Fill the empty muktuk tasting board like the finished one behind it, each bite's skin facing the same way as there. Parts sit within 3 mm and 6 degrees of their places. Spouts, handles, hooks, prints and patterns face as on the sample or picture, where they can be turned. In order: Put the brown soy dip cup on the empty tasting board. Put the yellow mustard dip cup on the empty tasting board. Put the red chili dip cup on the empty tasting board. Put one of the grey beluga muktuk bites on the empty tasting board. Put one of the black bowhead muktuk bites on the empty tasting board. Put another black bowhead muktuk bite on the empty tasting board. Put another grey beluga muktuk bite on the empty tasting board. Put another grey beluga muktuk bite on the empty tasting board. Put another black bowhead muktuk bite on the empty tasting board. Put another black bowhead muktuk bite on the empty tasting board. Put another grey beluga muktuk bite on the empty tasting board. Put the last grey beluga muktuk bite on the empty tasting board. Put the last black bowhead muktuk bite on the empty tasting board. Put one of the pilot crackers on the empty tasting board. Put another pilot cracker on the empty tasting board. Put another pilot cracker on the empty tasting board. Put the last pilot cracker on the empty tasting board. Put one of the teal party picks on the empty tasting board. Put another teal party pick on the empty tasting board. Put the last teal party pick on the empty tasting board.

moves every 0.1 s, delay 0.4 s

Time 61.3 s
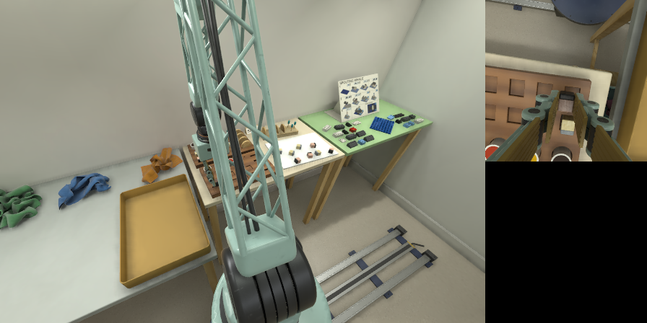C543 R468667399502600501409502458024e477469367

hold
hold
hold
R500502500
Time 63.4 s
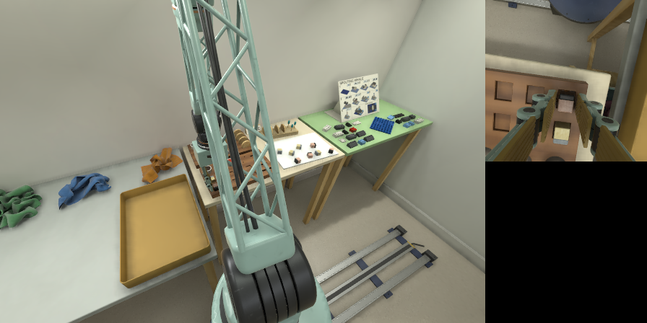C543 R467672398500600501410501457033e476472371

R533485515
R547495523
R556498527499501500500
R562500529
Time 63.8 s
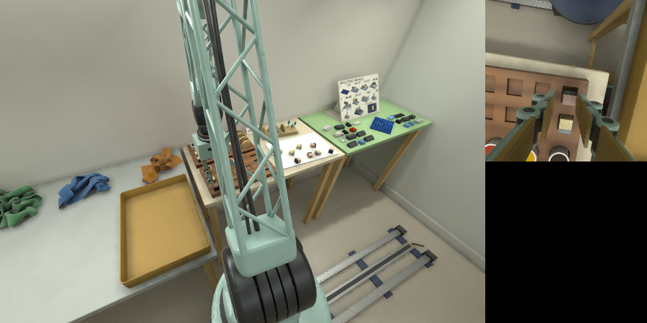C543 R469663400500600501410501457039e479467364

R563501530500501498500
R563501530
R563501530501501497500
R563500529
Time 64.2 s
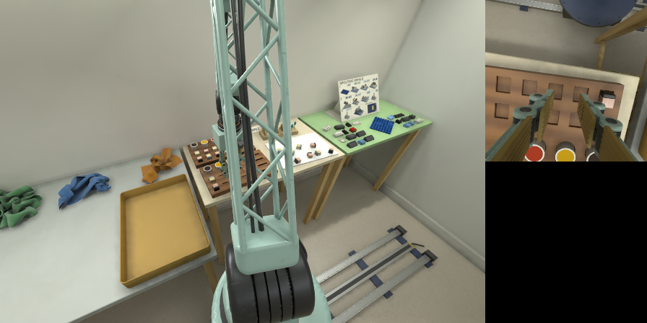C543 R492660410498600500409498458041e498466366

R563501529501501497500
R563501529
R563501530501501497500
R563500529
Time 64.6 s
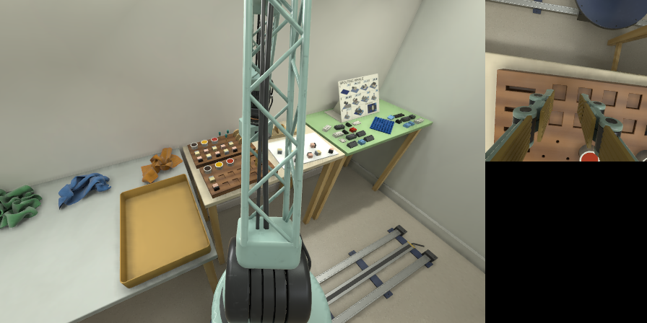C543 R517660421498600499409498459041e514469371

R563501530501501498500
R563501529
R560503529501501497500
R553509525501501497500
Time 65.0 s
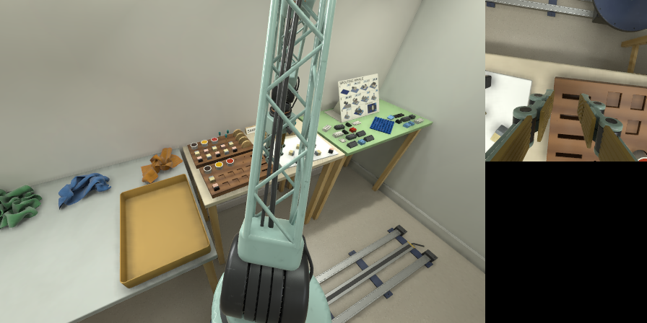C543 R542660433498600500409498460041e530474375

R543516520
R529519514
R515515508
R505509503
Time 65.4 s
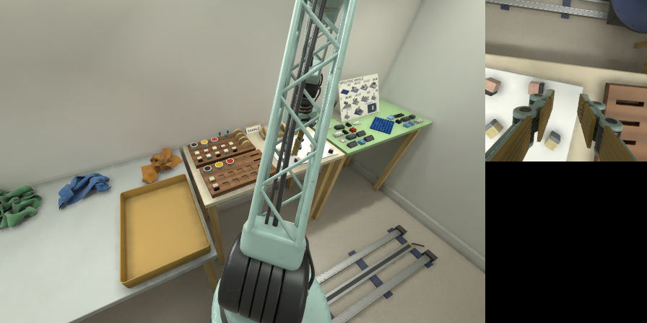C543 R567661444498600499408498461041e544481380

hold
hold
hold
R499504500
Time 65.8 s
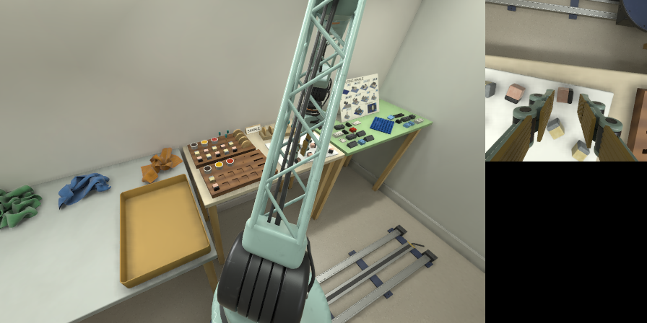C543 R575667447499600500408499461041e550487384

R500508500
R500513500
R500515499
R499514499
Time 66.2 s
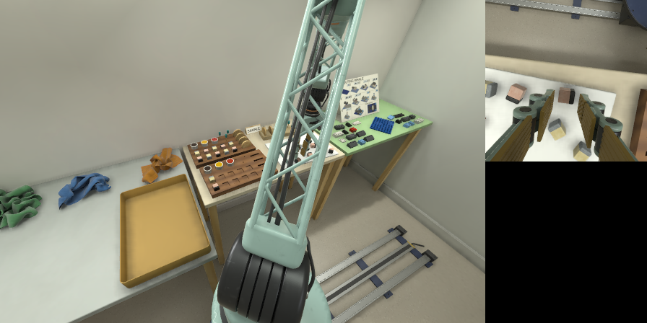C543 R575667448500600500408500461041e549486384

R500512500
R500507501
R500504501
R500501500
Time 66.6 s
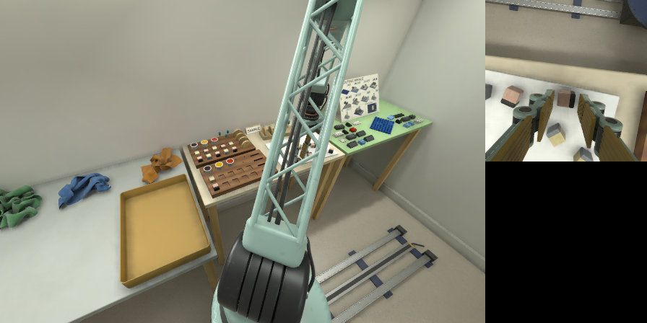C543 R575673447500600500408500461041e550490387

R500501500500500500488
hold
hold
hold
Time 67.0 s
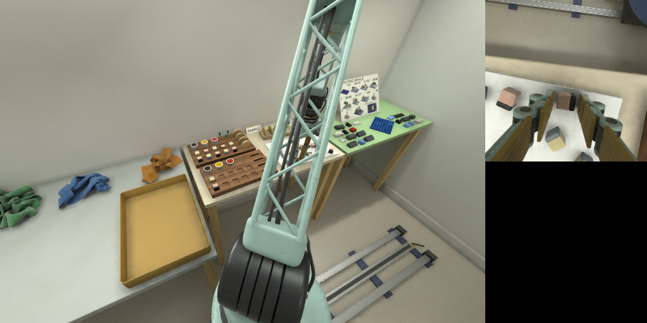C543 R575675448500600500408500461041e551491389

hold
hold
R500495500
R498489500500501500500
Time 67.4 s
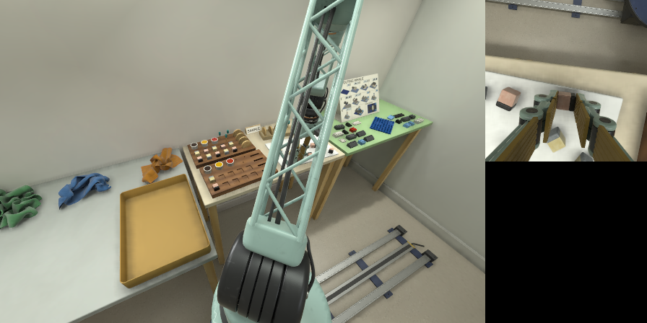C543 R575675447500600500408500461029e551491389

R492478498500503500500
R484471495500507500500
R469473490500513500500
R456482485500519500500
R444493482499523500500
R439497480499526500500
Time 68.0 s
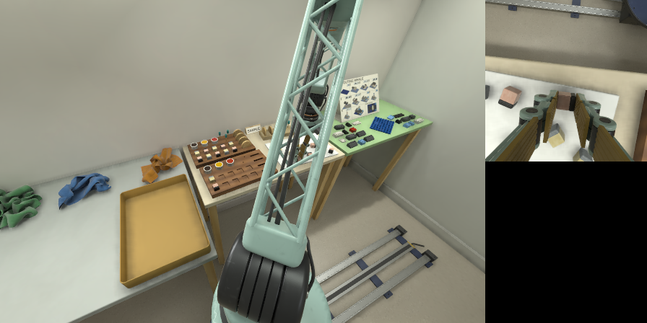C543 R573670447500600500407500464029e547486384

R437501480499527501500
R437501479500527502500
R437500479500527502500
R436500479499527502500
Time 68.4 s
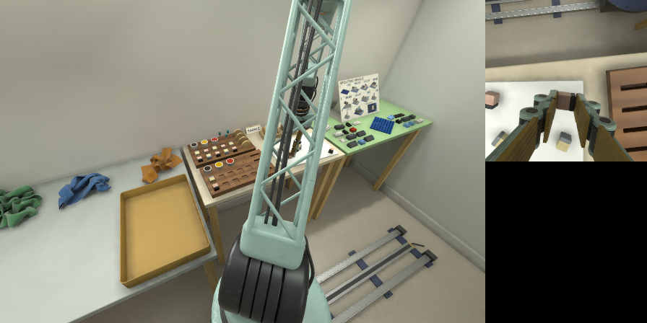C543 R554663441501600501400501491029e533478380

R436500479499527502500
R437502479499527502500
R436501479499527503500
R436501480499527503500
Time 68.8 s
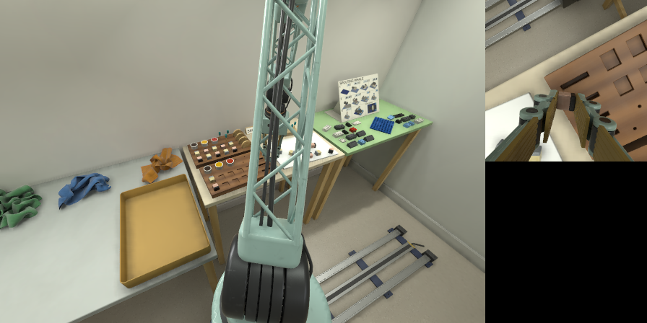C543 R528663433502600502405502530029e517473377

R437500479499527503500
R439501480500526502500
R447505482499523502500
R457509486499518503500
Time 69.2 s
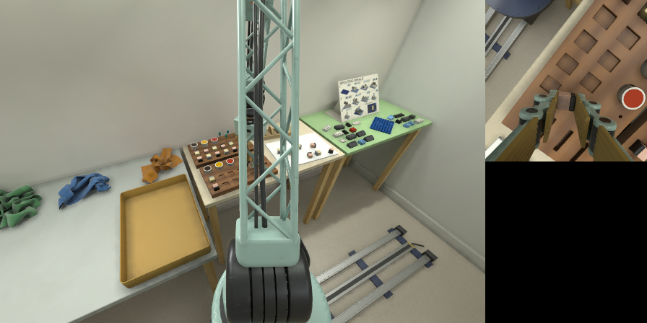C543 R502663425502600501423501564029e500471374

R473513492499512503500
R486512495499506503500
R494509499
hold
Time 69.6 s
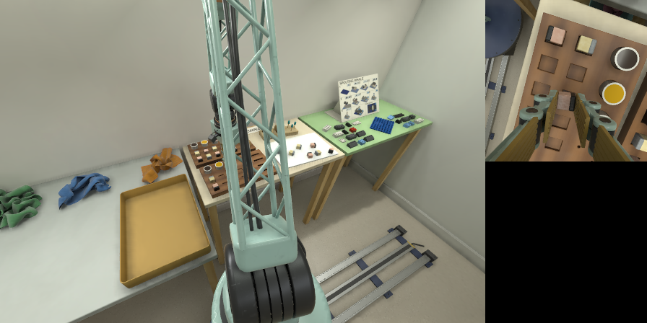C543 R481663419503600501447500585029e488471372

R500500500500500501500
hold
hold
R500503500
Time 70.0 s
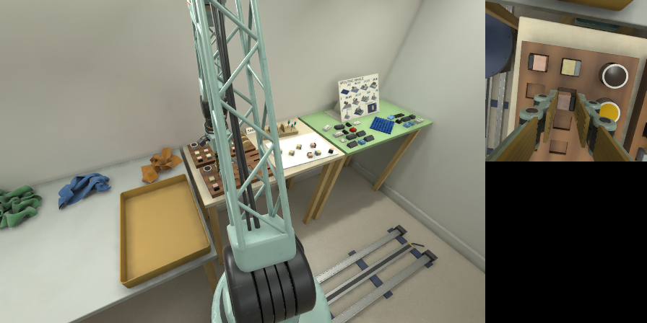C543 R473668417501600500457500590029e482474375

R500507500
R500509500
R500508500
R500506500
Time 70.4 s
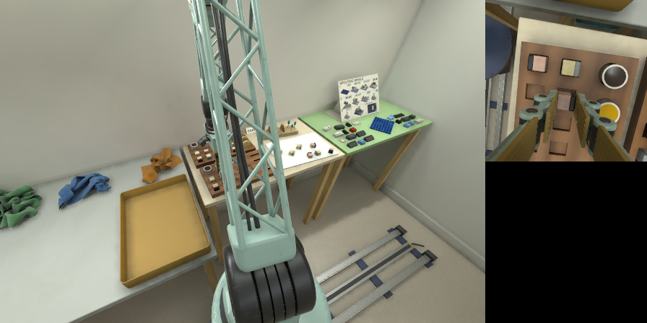C543 R473668417501600500457500590029e483473374

R500505500
R500504500
R500502500500500500508
hold
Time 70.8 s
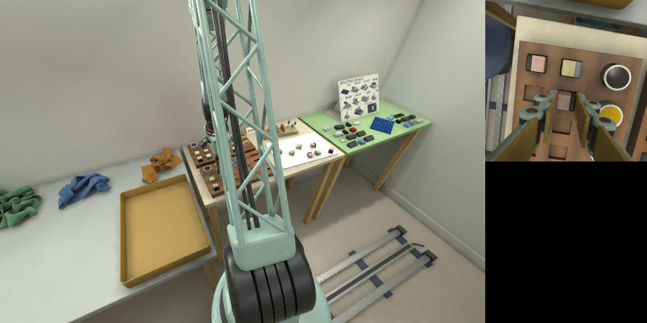C543 R473671417501600500457500590029e482476378

hold
hold
hold
hold
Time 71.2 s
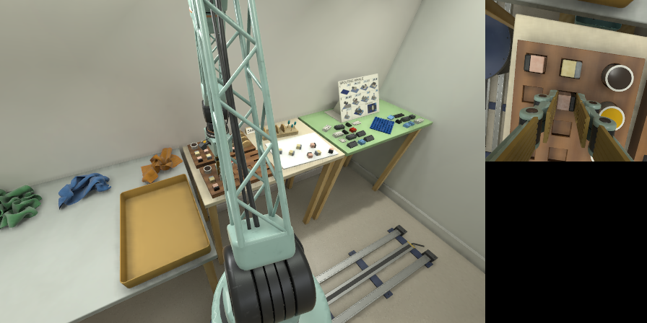C543 R473673417501600500457500590029e482477378

R500496500
R500491500
R501480501
R503473503500499500500
R512475508500496500500
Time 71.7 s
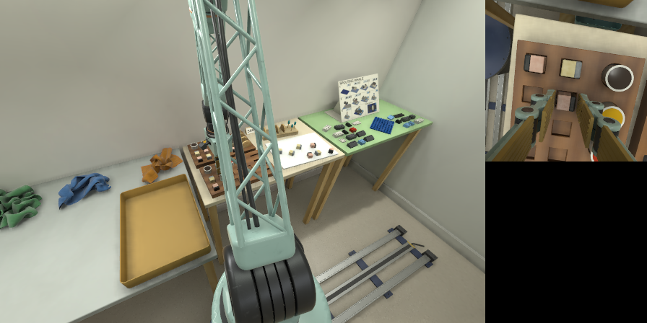C543 R473672416501600500457500590037e482476378

R522485515500492500500
R535494523499487500500
R545498530500483500500
R552500534500481500500
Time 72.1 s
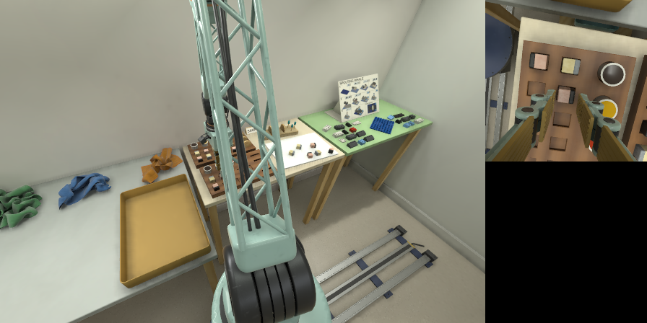C543 R475663418500600501455499589037e485470371

R554501535500481499500
R554501536501481498500
R555500537501480498500
R555500537501480498500
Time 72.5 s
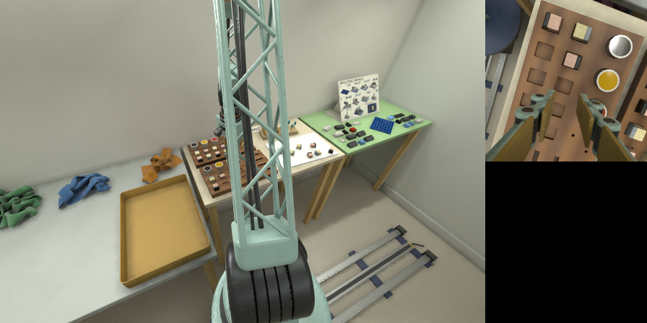C543 R492661429499600500436499577037e498472375

R555501537501480498500
R555501536501480498500
R555501536502480498500
R555500537502481498500
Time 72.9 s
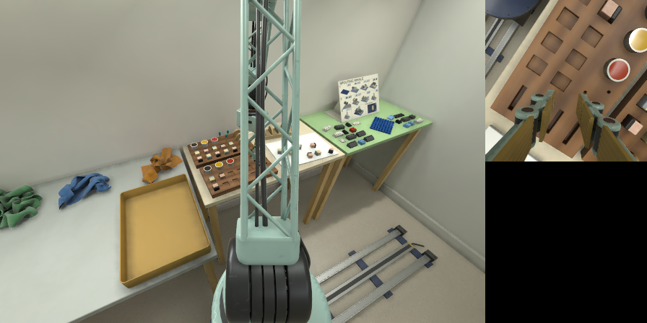C543 R514661443498600499417499556037e512477381

R553501535502481498500
R546508531501483498500
R536514524501487498500
R522516516502492498500
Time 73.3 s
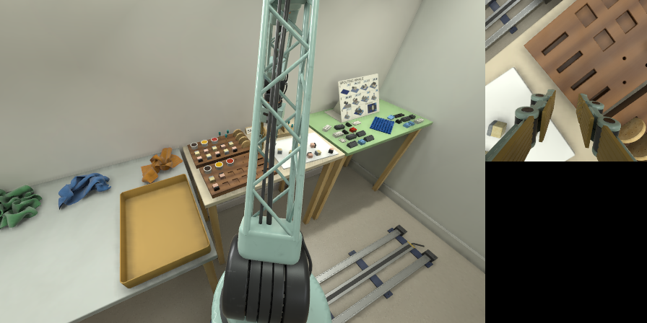C543 R537661457498600499405499530037e525483387

R512513508502496498500
R504508502
R501504501
hold
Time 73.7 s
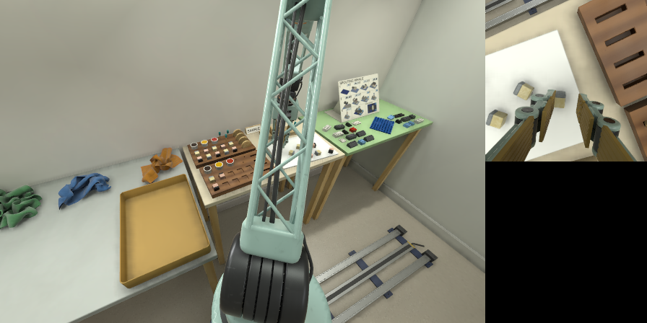C543 R552665467498600499401498511037e535491394

hold
R500504500
R500508500
R500513500500499500500
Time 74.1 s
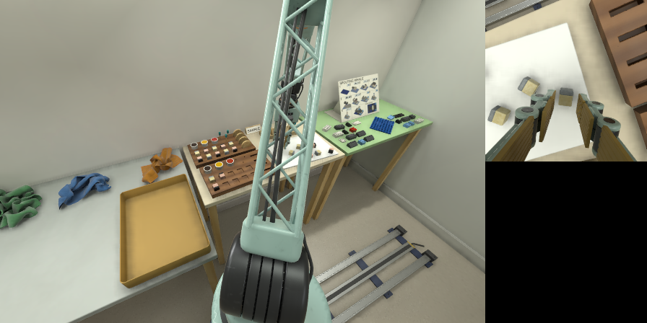C543 R553667468500600500401500510037e535492395

R500515500
R500514500
R500512500
R500507500
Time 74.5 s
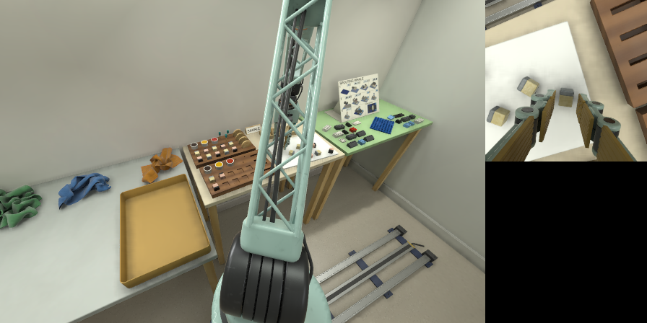C543 R553670468500600500401500510037e535493395

R500504500
hold
R500500500500500500488
hold
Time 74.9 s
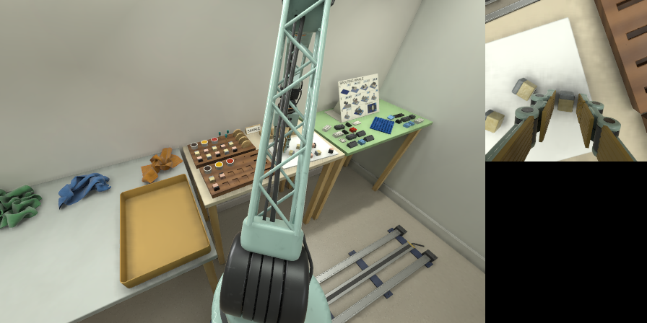C543 R553675468500600500400500509037e536497399

hold
hold
hold
hold
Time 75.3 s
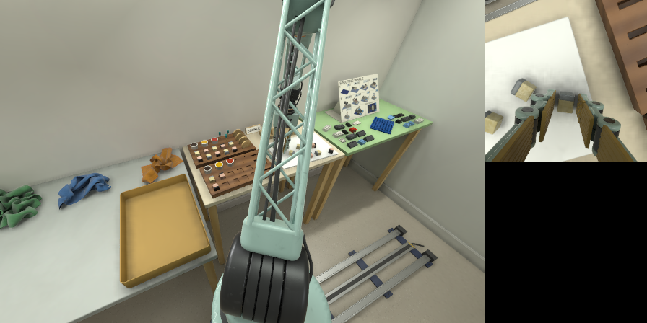C543 R553675468500600500400500509035e536497399

R500495500
R498489498
R493478493500499500500
R485471487500497500500
R473474476500494500500
R461484466500492500500
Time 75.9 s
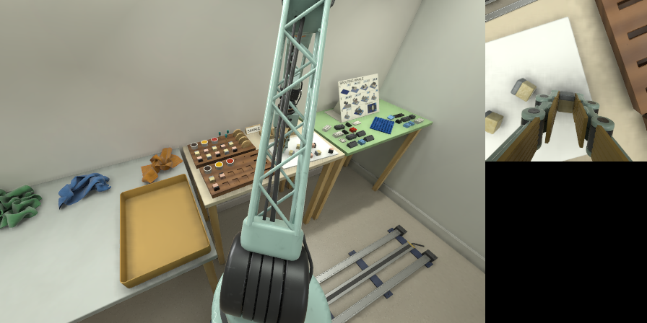C543 R553674468500600500400500509025e536495397

R453494459499490500500
R449498455499489500500
R448500454498489500500
R448501453498489501500
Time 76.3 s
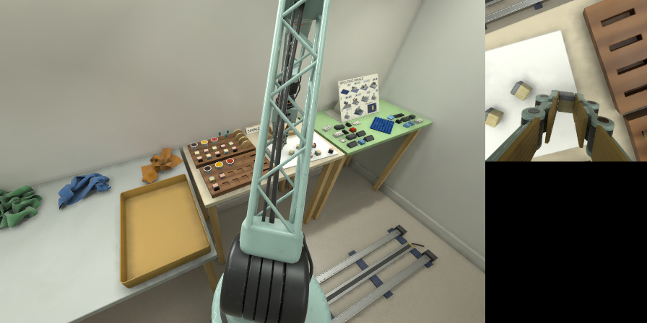C543 R545664461500600501400500504025e528485389

R448500454498489501500
R448501454498489501500
R447501454498489501500
R448501454498489502500
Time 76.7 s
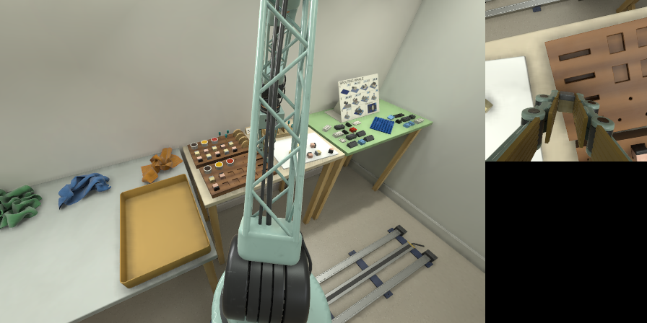C543 R524663443502600502401502489025e515476381

R448500454498490502500
R450501455498490502500
R456504460498491501500
R464507467498492501500
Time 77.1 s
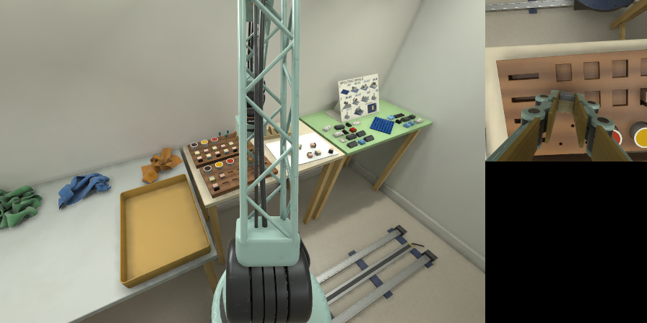C543 R503664425502600502404503473025e501471374

R477511479497495502500
R488513488497497502500
R496510496498499502500
hold
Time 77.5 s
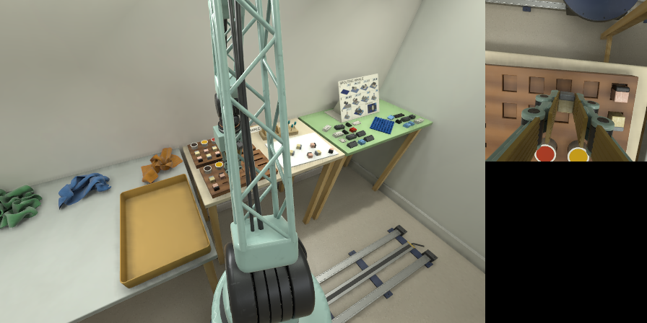C543 R483664408502600502408503461025e488468368

hold
R500500501
hold
hold
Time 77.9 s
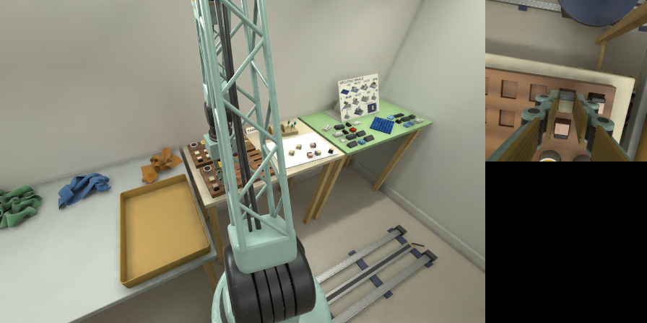C543 R478668404501600501410501457025e485470371

R500503500
R500506501
R500508501
R500507500
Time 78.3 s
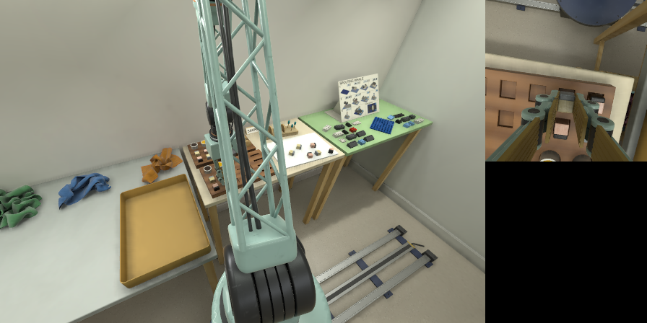C543 R478668404501600500410501457025e485470371

R500506500
R500505500
R500503500
R500502500500500501508
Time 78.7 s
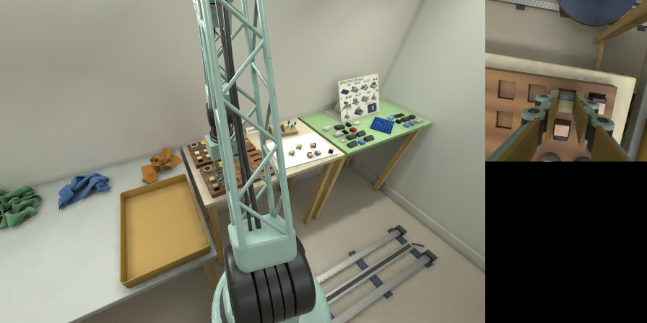C543 R478671404500600500410500457025e485472374

hold
R500501500500500500500
hold
hold
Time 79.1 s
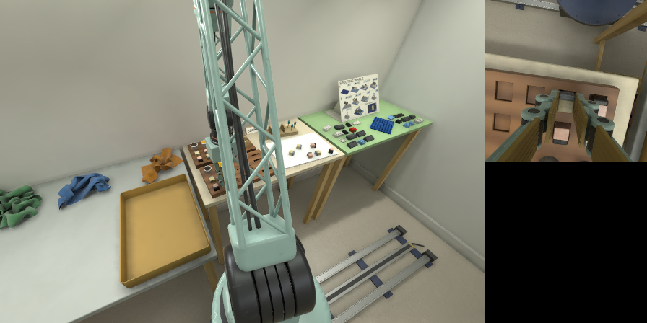C543 R478672404500600500410500457025e485473375

hold
R500495500
R500489501
R501478501
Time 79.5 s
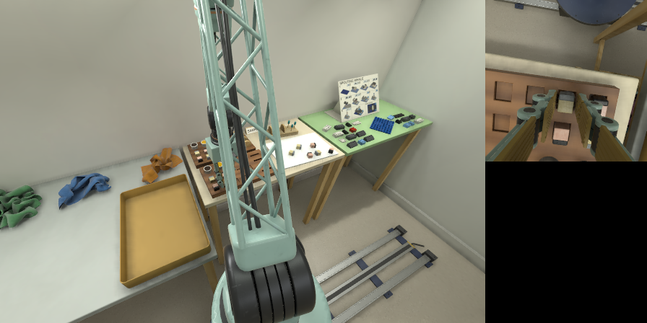C543 R478673404500600500410500457033e485474375

R504471504500501500508
R513473509500503500500
R524482518500506500500
R538493527499508500500
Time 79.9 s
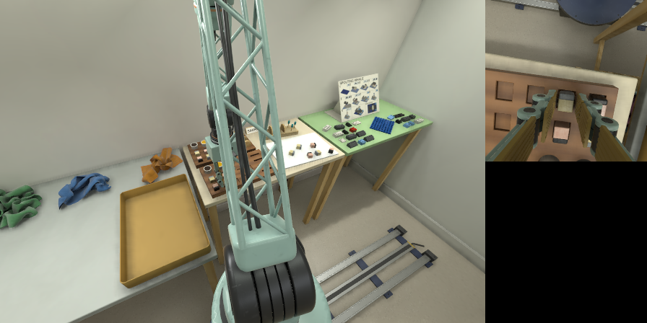C543 R478670404500600500410500457033e486470371

R548498535499511500500
R554501539500512500500
R555501540501512499500
R556500539501512498500
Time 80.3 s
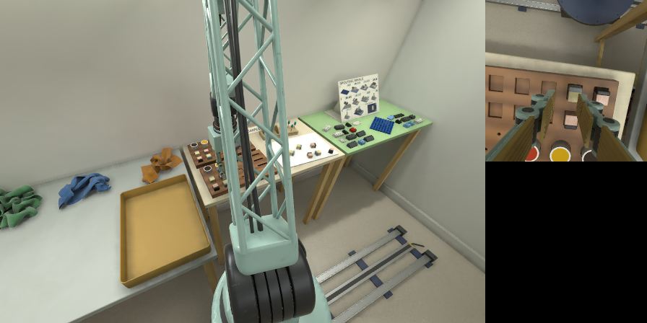C543 R485660409500600501407500462041e494466366

R556501540501512498500
R556500540501513497500
R556501540501513497500
R555501541501512497500
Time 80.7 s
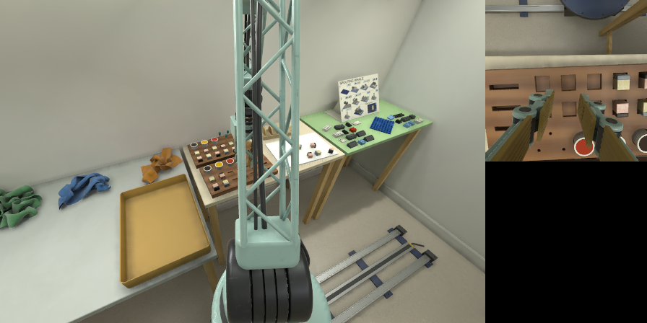C543 R507660424498600499403498478041e510470373

R556501540501512498500
R555501541502512498500
R556501540502512498500
R556501541502512498500
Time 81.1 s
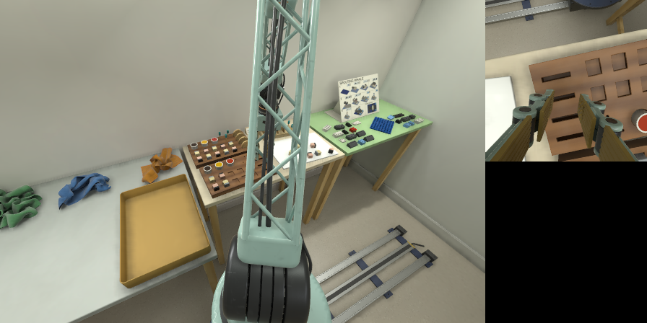C543 R530660440498600499400498495041e523476380

R556501541501512498500
R554502540501513497500
R553503540502512497500
R547511534502510498500
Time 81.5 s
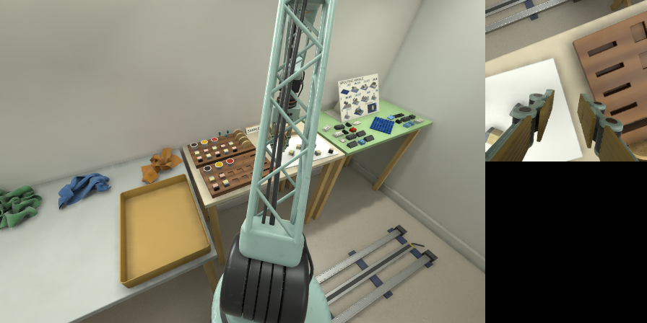C543 R553660456498600499401498512041e537484386

R538518528502508498500
R524520519502506498500
R512515510
R505508504
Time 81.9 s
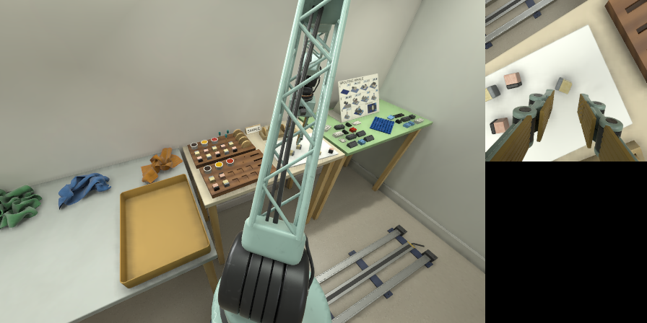C543 R575660472498600499404499529041e549495394

R501504501
hold
hold
R500504500
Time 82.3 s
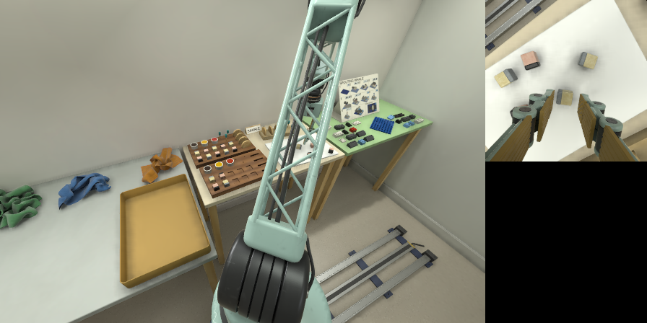C543 R584666478498600499407499535041e553502398

R500508500
R500513500
R499515500
R500514500
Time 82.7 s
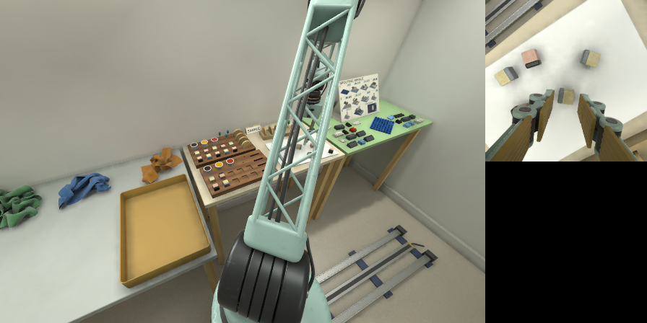C543 R584667478500600500406500535041e553502398

R500511500
R500507500
hold
R500502500
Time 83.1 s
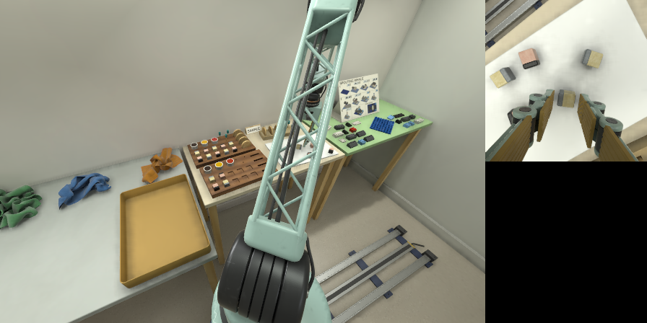C543 R584673478500600500406500535041e554505400

R500500500500500500487
R500501500
hold
hold
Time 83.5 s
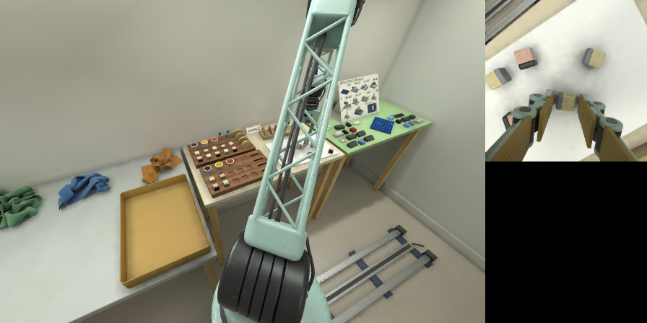C543 R584675478500600500406500535041e554506401

hold
hold
R500496500
R499490499
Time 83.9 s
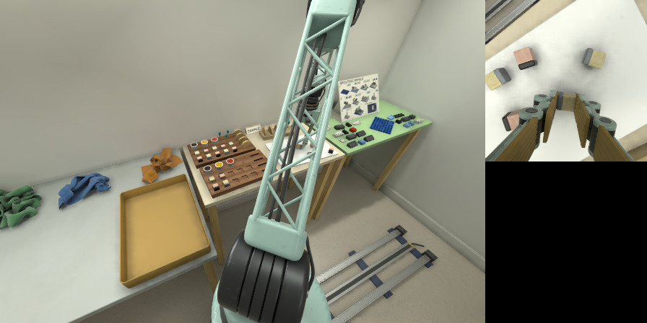C543 R584675478500600500406500535029e554506401

R494478496500496500500
R486469492500491500500
R473469485500482500500
R462477478500474500500
R452489472499467500500
